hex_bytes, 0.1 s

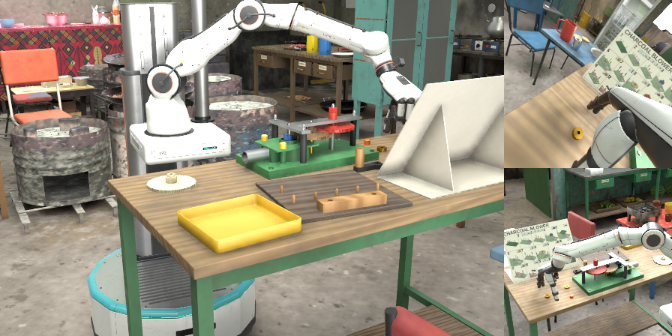R 483 424 1737, -1 100 0, 58 1 -82, 136, tips 22 -12 176, 33 147 178, 9 148 178, -14 57 94, -30 56 84. Base. Camera 440, 0 29 96, 100 1 0

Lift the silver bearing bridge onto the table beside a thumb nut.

7297EF79A8008008002D18008228078007C27FB8007E4800800800800800800800800800800
